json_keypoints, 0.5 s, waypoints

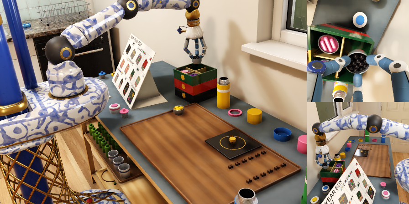R 718 44 203, 7 -1 -100, 98 -19 7, 36, tips 0 -24 146, 23 13 147, -23 13 146. Base. Camera -187 -1277 725, 40 81 -43, 88 -47 -8
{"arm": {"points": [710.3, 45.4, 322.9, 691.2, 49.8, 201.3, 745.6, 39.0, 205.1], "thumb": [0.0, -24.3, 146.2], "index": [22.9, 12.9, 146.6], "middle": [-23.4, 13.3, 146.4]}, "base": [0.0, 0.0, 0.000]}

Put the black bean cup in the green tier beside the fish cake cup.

{"arm": {"points": [711.8, 46.2, 284.0, 694.4, 49.8, 163.6, 734.7, 42.2, 164.5], "thumb": [0.0, -16.9, 143.4], "index": [10.5, 6.0, 141.4], "middle": [-11.0, 6.4, 141.2]}, "base": [0.0, 0.1, 0.000]}
